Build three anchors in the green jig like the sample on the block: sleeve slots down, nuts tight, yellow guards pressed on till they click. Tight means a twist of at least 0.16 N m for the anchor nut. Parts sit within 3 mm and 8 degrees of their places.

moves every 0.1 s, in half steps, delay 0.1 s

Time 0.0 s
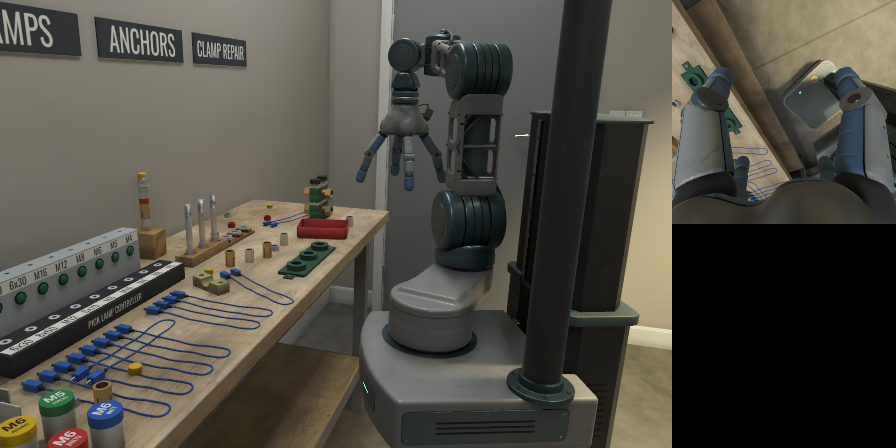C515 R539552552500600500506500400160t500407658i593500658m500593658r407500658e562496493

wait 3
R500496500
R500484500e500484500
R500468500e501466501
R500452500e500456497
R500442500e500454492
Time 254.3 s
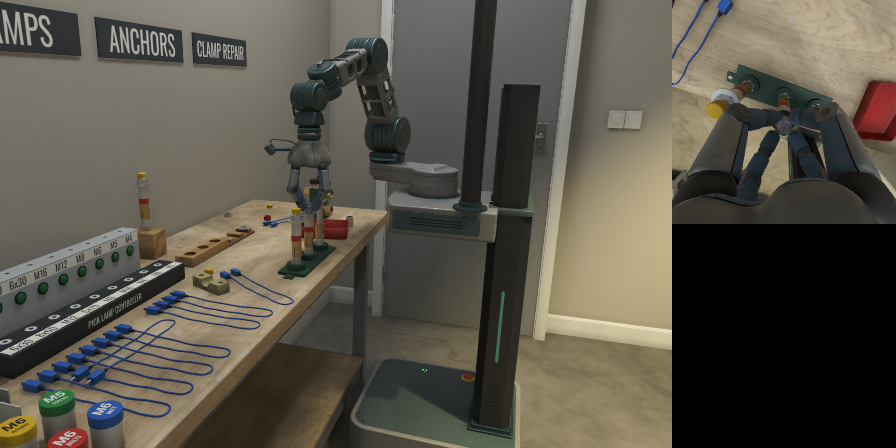C515 R485575582500600500568500573023t500480658i521500658m500522657r479500658e522484639

Rt500504498i497500498m500498499r505500498
Rt500509496i491500495m500493496r511500495
Rt500511495i486500493m500489494r515500493
Rt500510496
hold
Rm500489495
Rr514500493
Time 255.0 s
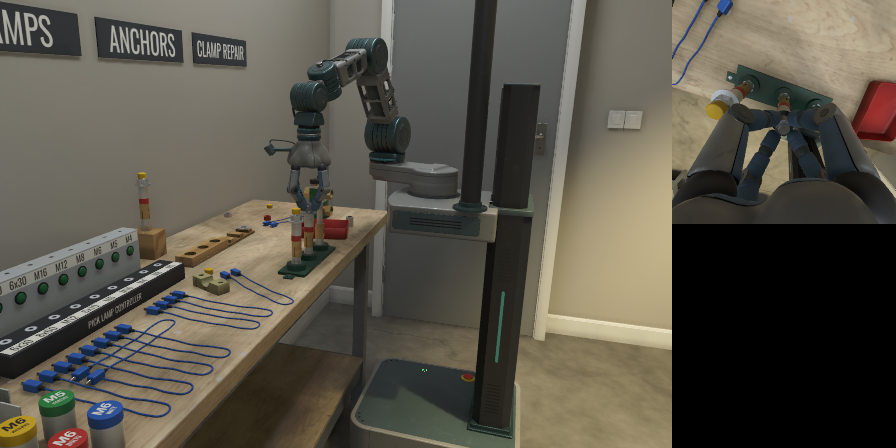C515 R484576582500600500568500573020t500481657i520500657m500520656r480500657e522484639

Ri487499494
R500498500500524500500t500510495i486499493m500488494r515499492
R500498500500568500500i486499493r515499493
R500500500500602500500i486499493r515499493
R500500500500612500500
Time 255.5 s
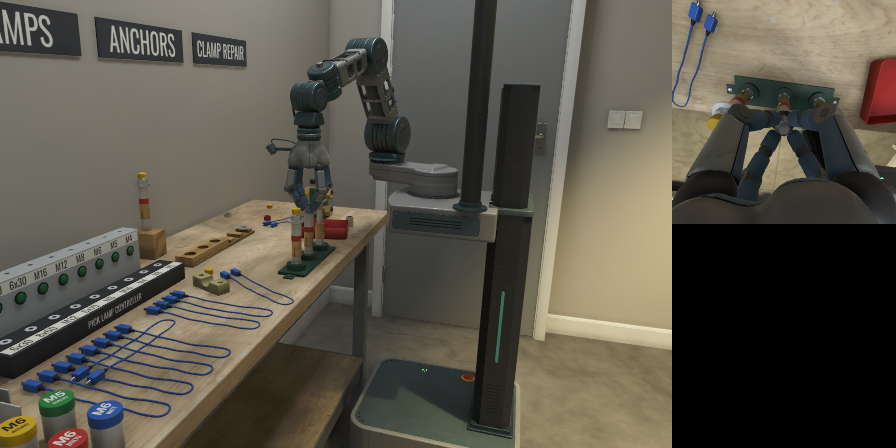C515 R484576582500600500592500539020t500481657i520500657m500520656r480500657e522484639

R500498500500614500500e501506499
R500498500500614500500
R501498501500614500500
R500500500500614500500
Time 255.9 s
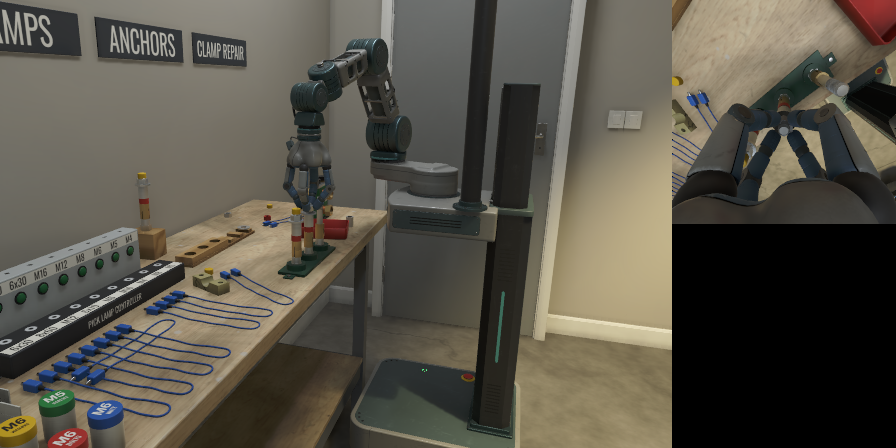C515 R484576582499600500591500459020t500481657i520500657m500520656r480500657e522484639

R500500500500614500500
R501498501499614499500
R501498501499614499500
R499500501500614500500e500506500
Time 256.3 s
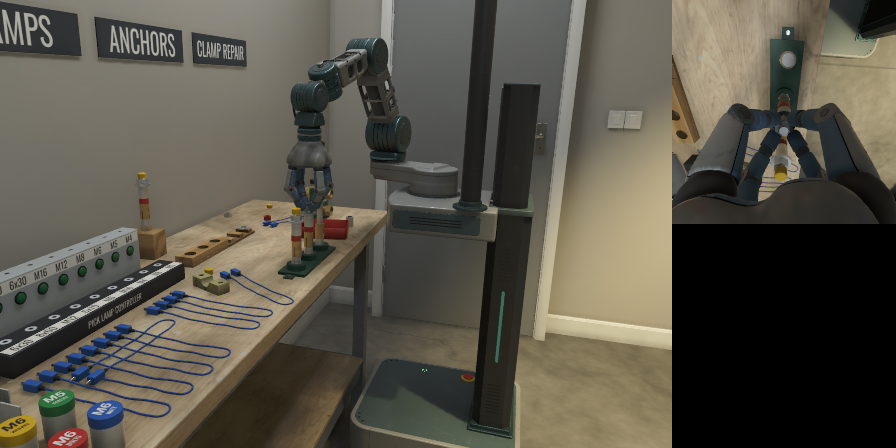C515 R485576582500600500532500405020t500481657i520500657m500520656r480500657e522484639

R500500500500614500500
R500498500499614499500i486499493m500487494r516499493
R500498500499614499500t500510496i486499493r516499492
R500498500500614500500i486499493r516499492
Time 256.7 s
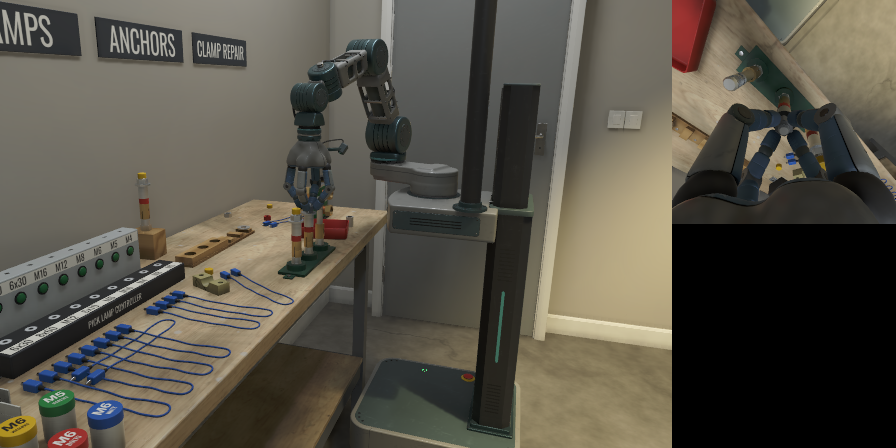C515 R485576582500600500452500412020t500481657i520500657m500520656r480500657e522485639

R500500500500614500500i486499493r515499492
R500500500500614500500i486499493r515499492
R499500501499614499500i486499493r515499492e499506501
R500500500499614499500i486499493r515499492
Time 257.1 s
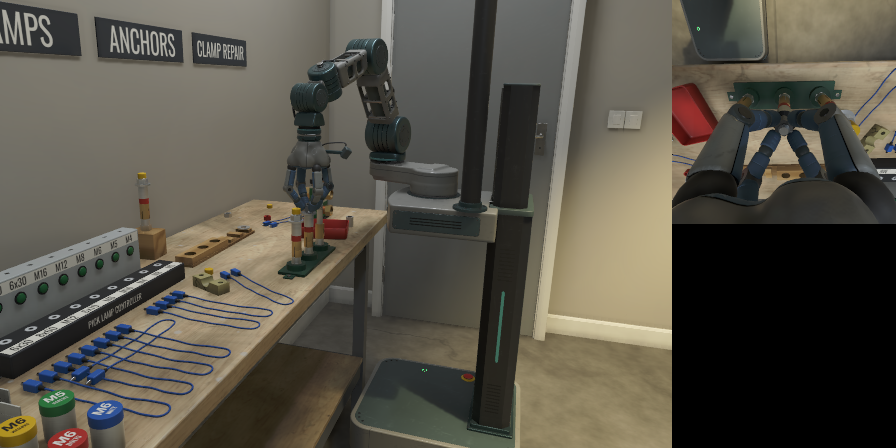C515 R484576582500600500403500475020t500481657i520500657m500520656r480500657e522485638

R500498503500614500500i486499493r515499492
R501498501500612500500i486499493r515499492
R500500500500614500500i486498493r515498492
R500500500500614500500i486498493r515498492e503506503
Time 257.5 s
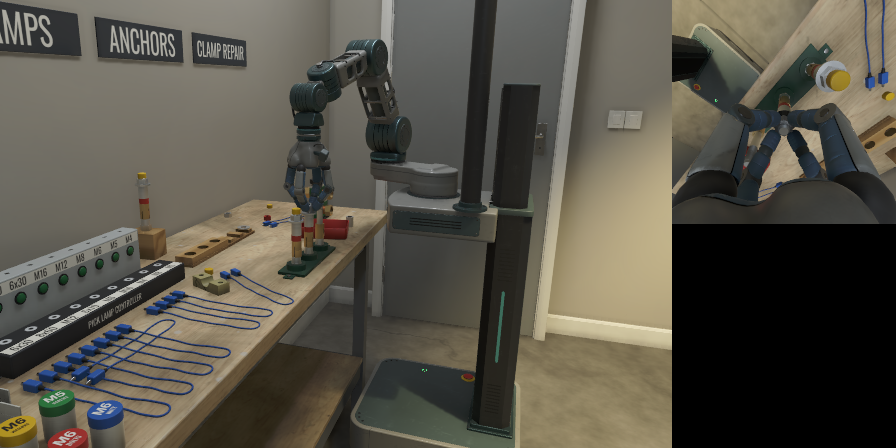C515 R485576582500600500416500554020t500481657i520500657m500520656r480500657e522485639

R500500500500614500500i486498493r515498493
R501498501500614500500i486498493r515498493
R501498501500614500500i486498493r515498493
R500500500500614500500i486498493r516498492
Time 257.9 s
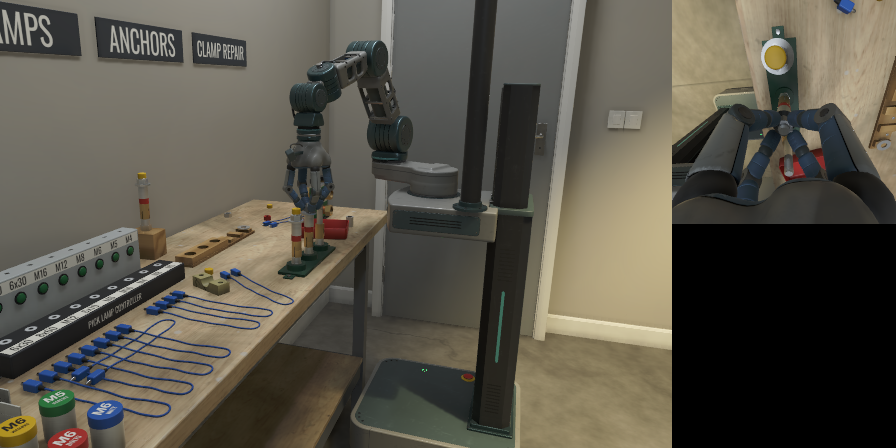C515 R485576582500600500483500598020t500481657i520500657m500520656r480500657e522486639

R500500500500588500500t500505498i493499497m500494497r508499497
R500498500500544500500t500499500i501500500m500500499r499500500
Rt500498500i502500500m500502500r498500500
R501500501501502501500t500496500i504500500m500504500r496500500
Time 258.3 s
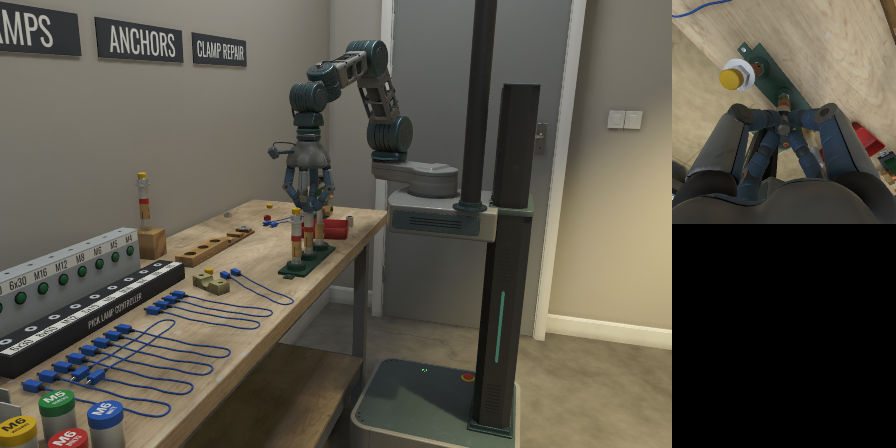C515 R484576582500600500523500597023t500479658i521500657m500521656r478500658e522485639

Rt500496499i504500499m500504500r496500499
Rt500497500i503500500m500503500
Rt500498500i501500500m500501500
Ri501500500m500501500r499500500
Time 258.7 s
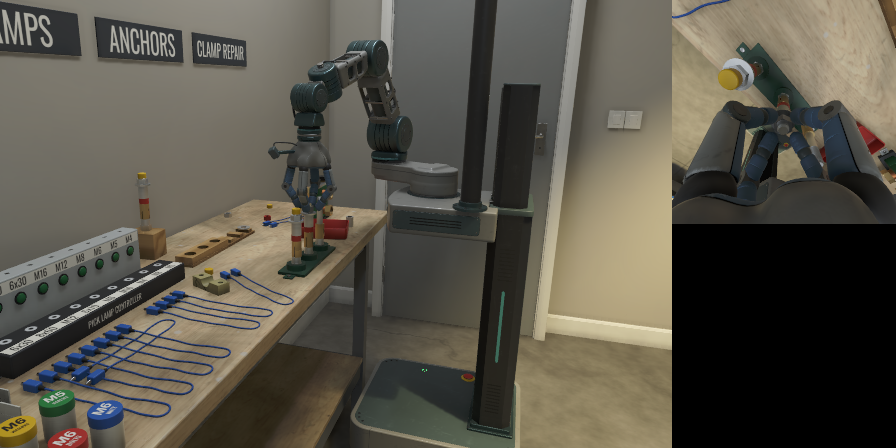C515 R485576583500600500523500597030t500475657i525500657m500524657r475500657e522485639

R500500500500474500500t500499500i501500500
R500500500500432500500m500501501
R500500500500400500500i501500501m500501501
R500498500500388500500e501504501
